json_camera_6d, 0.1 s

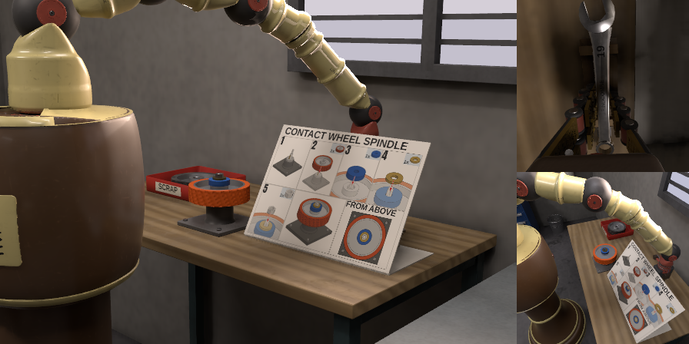R 264 120 1776, -1 98 20, -69 14 -71, 18. Base. Camera 512, 0 -98 -21
{"arm": {"position": [0.264, 0.120, 1.776], "rotation": [0.719, 0.147, -0.679, -0.695, 0.141, -0.705], "gripper": 0.018}, "base": [0.000, 0.000, 0.000]}

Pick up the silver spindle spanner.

{"arm": {"position": [0.265, 0.115, 1.774], "rotation": [0.722, 0.147, -0.676, -0.692, 0.141, -0.708], "gripper": 0.009}, "base": [0.000, 0.000, 0.000]}
